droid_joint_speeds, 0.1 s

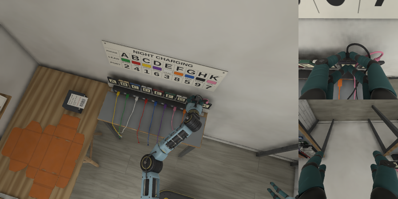R joints 26 76 22 132 -92 109 128, 391 -350 1056, 57 0 -82, 0 100 0, 112, tips 19 -66 131, 19 66 131, -19 66 131, -19 -66 131. L joints 78 19 -49 67 32 -74 123, 746 165 1010, 79 1 -62, 1 -100 -1, 5, tips 18 9 130, 19 -12 131, -19 -5 130, -19 5 130. Torso joints 568. Base. Camera 267 294 2227, 32 10 -94, 28 -96 0

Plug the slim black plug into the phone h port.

[0.00, 0.00, 0.00, 0.00, 0.00, 0.00, 0.00, 0.00, 0.000, 0.000, 0.000, 0.000, 0.000, 0.000, 0.000, 0.000, 0.000, 0.000, 0.000, 0.000, 0.07, -0.11, -0.08, -0.12, -0.08, -0.20, 0.07, 1.00, 0.000, 0.000, 0.000, 0.000, 0.000, 0.000, 0.000, 0.000, 0.000, 0.000, 0.000, 0.000, 0.000, 0.000, 0.000, 0.00]
